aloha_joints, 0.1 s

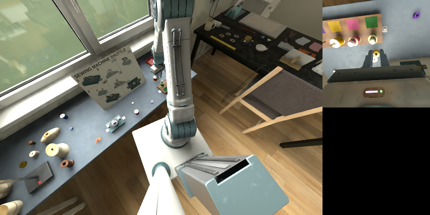R joints 14 34 1 116 -1 30 -29, 502 -98 111, 1 1 -100, -29 96 0, 19. Torso joints 534. Base. Camera -21 124 763, 39 -18 -91, -42 -91 0
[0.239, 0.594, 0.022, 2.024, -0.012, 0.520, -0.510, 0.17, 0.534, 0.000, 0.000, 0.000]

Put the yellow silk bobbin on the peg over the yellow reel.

[0.348, 0.624, 0.026, 1.946, -0.021, 0.566, -0.607, 0.08, 0.534, 0.000, 0.000, 0.000]
